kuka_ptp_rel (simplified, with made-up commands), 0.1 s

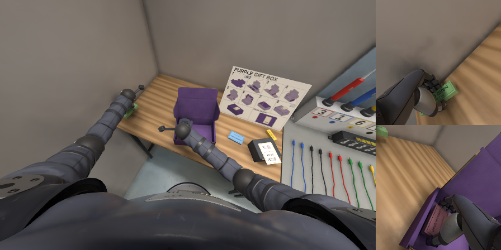R joints 20 -1 -55 85 -14 -76 56, 479 66 49, 0 0 -100, 100 2 0, 76, tips 15 0 125, 21 92 126, 4 90 125, -12 90 122, -27 90 109. L joints 34 29 -27 60 2 -71 74, 621 436 51, 0 0 -100, -50 -86 0, 27, tips 16 -25 124, 21 -67 125, 4 -67 125, -13 -66 122, -27 -64 109. Torso joints 827. Base. Head 5 59. Camera 119 5 723, 51 5 -86, 9 -100 0

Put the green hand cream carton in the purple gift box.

R: PTP_REL {A1 -0.05, A2 -0.18, A3 -0.14, A4 -1.61, A5 -0.19, A6 1.23, A7 0.53}
R: GRIP(61.4)
R: SET_thumb({thumb_x -0.1, thumb_y -2.7, thumb_z -0.4})
R: SET_middle({middle_x -0.3, middle_y 1.2, middle_z 0.6})
L: PTP_REL {A1 0.32, A2 0.50, A3 0.29, A4 1.67, A5 0.45, A6 -1.78, A7 -0.58}
L: GRIP(12.2)
